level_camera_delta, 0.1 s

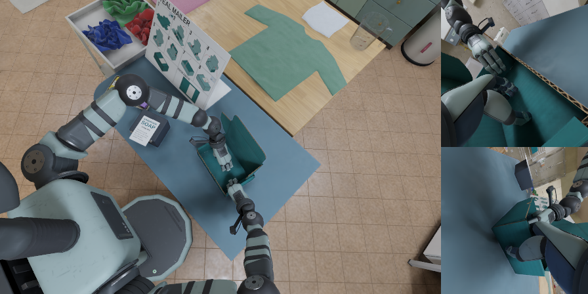R 117 930 143, 19 94 30, -58 -14 80, 15, tips 13 37 103, 18 65 105, 3 65 105, -11 64 102. L 53 939 263, 1 100 1, -51 0 86, 48, tips 13 -9 105, 18 -70 105, 3 -70 105, -11 -70 102. Base. Camera 1814, 5 94 33, 100 -6 0

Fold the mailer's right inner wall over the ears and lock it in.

R502496501501500500485t504527484i499483496m500491498r500494499 L496513503502500503500t499501499i500503501m500498502r501500500 B500500500
